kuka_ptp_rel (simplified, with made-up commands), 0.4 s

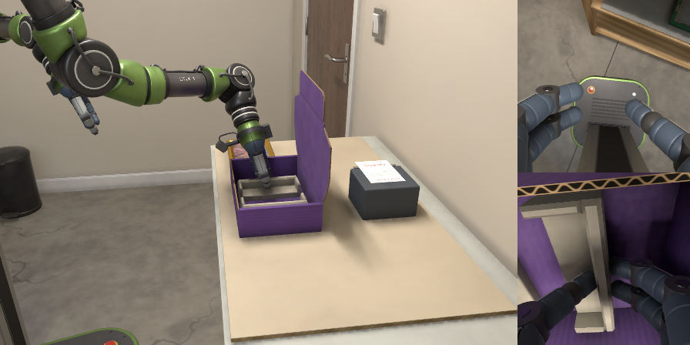R joints -16 15 66 -41 -92 -51, 568 -177 905, 26 -7 -96, 26 97 0, 7, tips 0 -13 145, 12 12 146, -12 12 146. L joints -59 -44 135 8 -49 140, 211 64 1021, 32 3 -95, 2 -100 -3, 36, tips 0 27 146, 12 -26 146, -12 -26 146. Torso joints 821. Base. Camera 180 -1100 1389, 34 84 -42, 93 -38 -2

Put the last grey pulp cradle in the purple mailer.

R: PTP_REL {A1 0.00, A2 0.03, A3 -0.06, A4 0.00, A5 0.02, A6 0.01}
R: GRIP(17.2)
R: SET_thumb({thumb_x 0.0, thumb_y -6.6, thumb_z 0.8})
R: SET_index({index_x 0.0, index_y 5.5, index_z 0.8})
R: SET_middle({middle_x 0.0, middle_y 5.4, middle_z 0.8})
L: PTP_REL {A1 -0.28, A2 0.03, A3 -0.08, A4 -0.23, A5 0.08, A6 0.35}
